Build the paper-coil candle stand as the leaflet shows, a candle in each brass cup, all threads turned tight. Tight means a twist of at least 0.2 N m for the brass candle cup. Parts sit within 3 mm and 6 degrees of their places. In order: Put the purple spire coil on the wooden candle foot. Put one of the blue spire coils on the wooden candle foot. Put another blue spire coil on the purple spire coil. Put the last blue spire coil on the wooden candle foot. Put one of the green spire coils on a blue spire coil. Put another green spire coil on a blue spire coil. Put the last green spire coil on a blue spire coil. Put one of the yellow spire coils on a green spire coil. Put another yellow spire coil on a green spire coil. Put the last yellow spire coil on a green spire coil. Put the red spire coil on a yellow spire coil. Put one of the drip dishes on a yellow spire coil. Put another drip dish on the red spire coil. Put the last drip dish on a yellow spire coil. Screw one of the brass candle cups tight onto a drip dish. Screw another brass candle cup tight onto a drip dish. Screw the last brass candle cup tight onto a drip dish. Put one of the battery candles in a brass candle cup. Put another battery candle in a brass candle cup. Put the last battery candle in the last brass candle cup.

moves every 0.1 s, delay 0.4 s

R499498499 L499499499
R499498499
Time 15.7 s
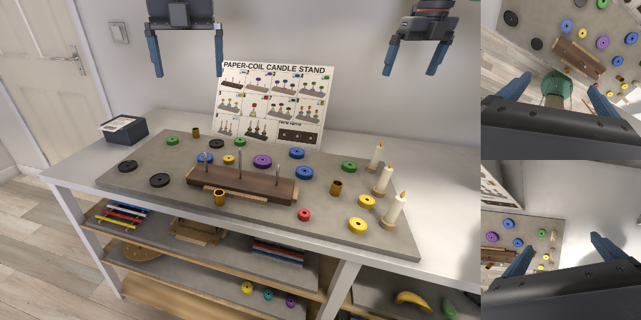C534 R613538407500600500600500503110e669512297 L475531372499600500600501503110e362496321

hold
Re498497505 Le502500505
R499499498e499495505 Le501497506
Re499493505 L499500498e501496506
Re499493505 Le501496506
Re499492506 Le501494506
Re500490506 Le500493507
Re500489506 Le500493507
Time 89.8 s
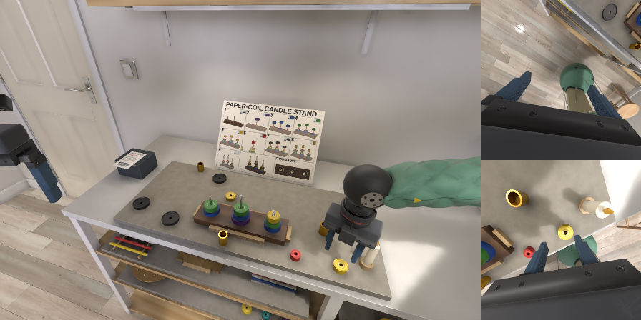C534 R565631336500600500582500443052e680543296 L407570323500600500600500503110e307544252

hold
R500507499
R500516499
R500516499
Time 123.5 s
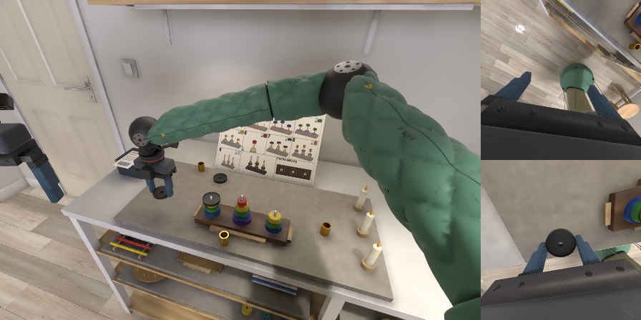C534 R441625389500600501595501469055e559536367 L408570323500600500600500503110e308543252

R548484488e543492491
R548484488e542493490
R547485487e541496489
R548484487e543494486
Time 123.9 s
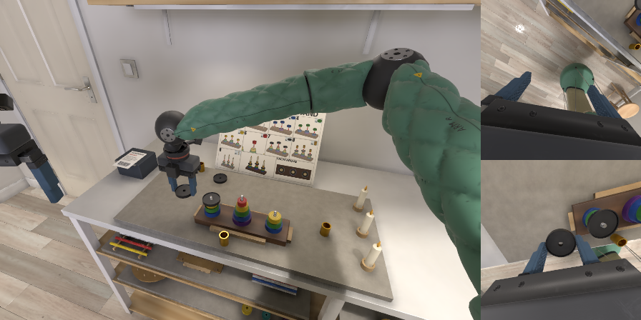C534 R461619383500600501595500469055e579530364 L408570323500600500600500503110e308543252

R548485488e543494484
R546485489e542495483
R542490489e536500485
R534497491e528503488
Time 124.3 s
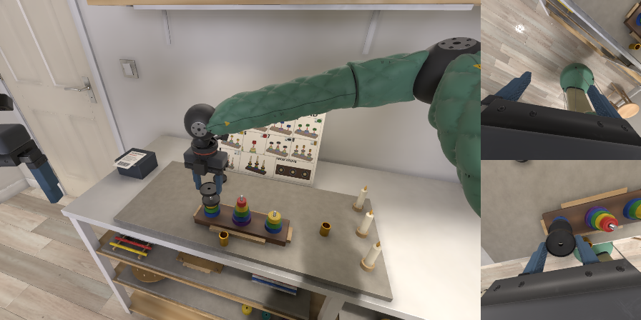C534 R478614379500600501595500469055e599525359 L407570323500600500600500503110e308543252

R519505495
R506511498
R501508499
hold
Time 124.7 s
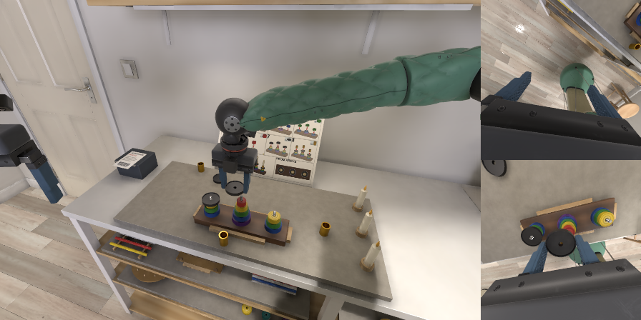C534 R499608374500600501595500469055e618523351 L407570323500600500600500503110e308544252

hold
hold
hold
R500501499
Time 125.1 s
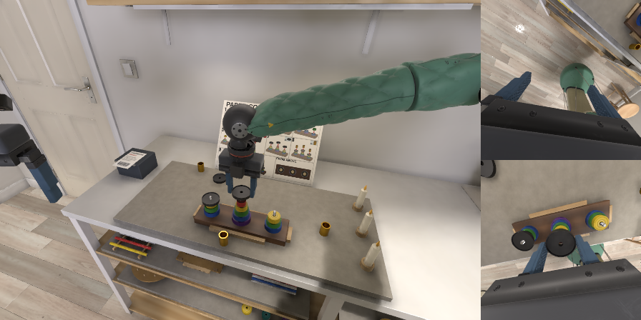C534 R502612373500600500595500469055e622524349 L407570323500600500600500503110e308544251

R500502499
R500502499
R501502499
R501502499
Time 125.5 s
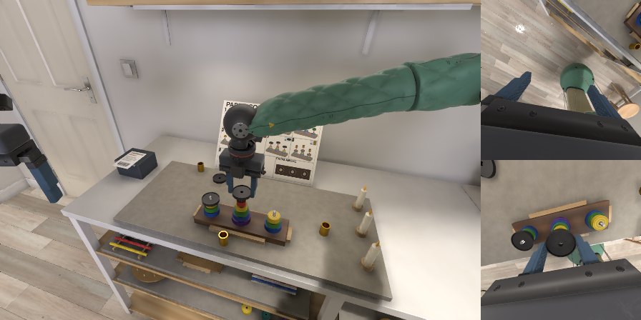C534 R502612373500600501595500469055e622524349 L407570323500600500600500503110e308544252

R501502499
R501501499
hold
hold
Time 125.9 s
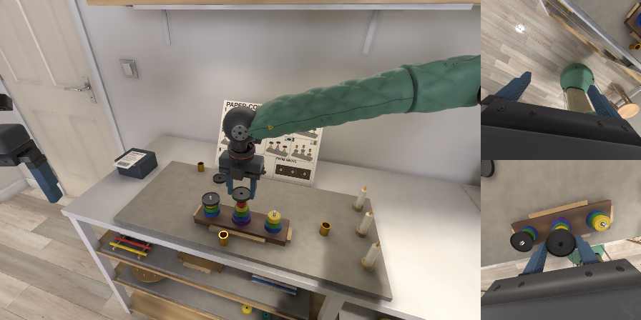C534 R502613373500600500595500469055e622525349 L407570323500600500600500503110e308544252

R501503499
R501507499
R501507499
R501504499500500500517
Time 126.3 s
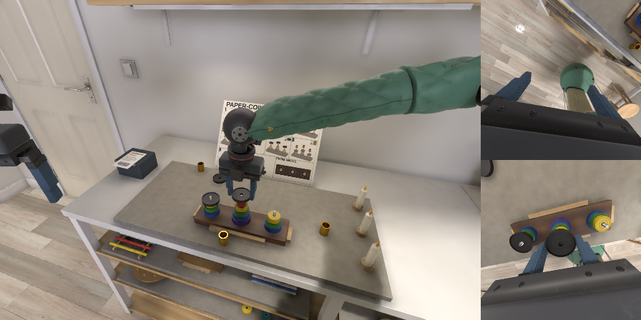C534 R502614373500600500595500469055e622525350 L407570323500600500600500503110e308544252

R501502499
hold
hold
hold
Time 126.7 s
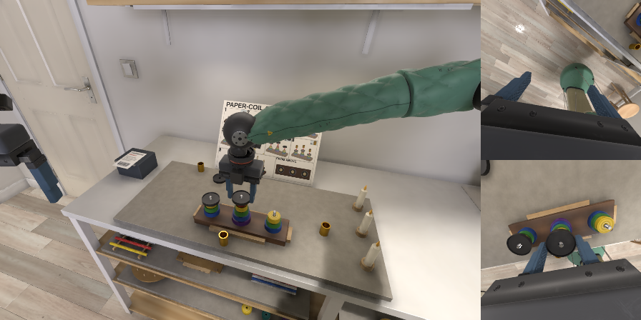C534 R502617373500600500595500469055e622527350 L407570323500600500600500503110e308544252

hold
R501487500
R499476505e497490499
R493479521500500501500e488493504
R486492536e479503511
R484505544
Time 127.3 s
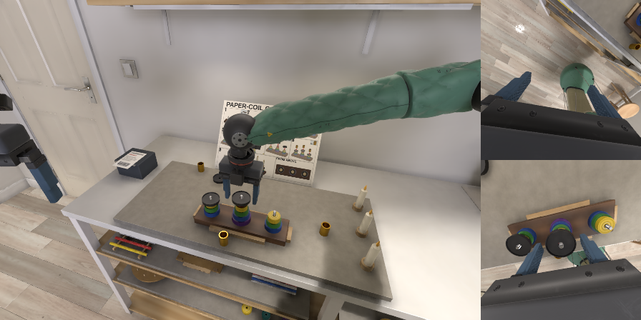C534 R502617373500600500595500469072e622528351 L407570323500600500600500503110e308544252

R483514546
R484518546
R484519545e466518517
R483518545
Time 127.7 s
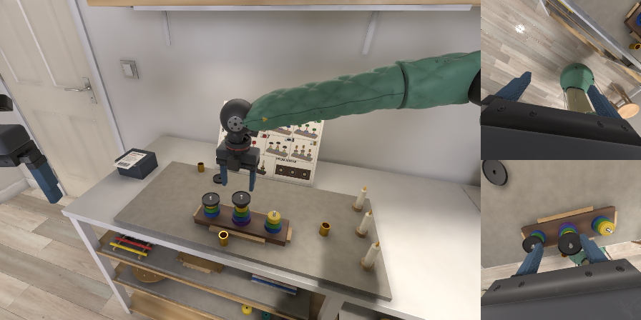C534 R499611382500600500595500469072e618525352 L407570323500600500600500503110e307544252

R483518544
R484518544
R484520544
R487522537
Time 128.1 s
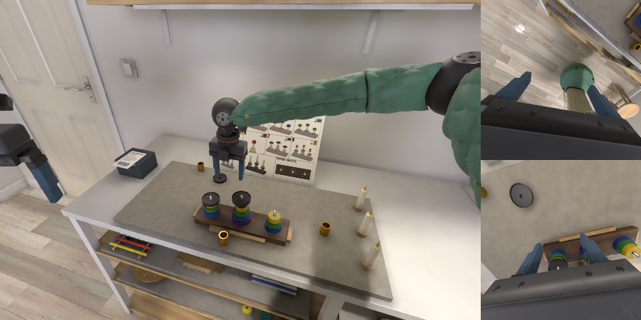C534 R492618402500600499595500469072e606531358 L407570323500600500600500503110e308543251

R490525527e469522509
R495522514
R499515504
R501509500
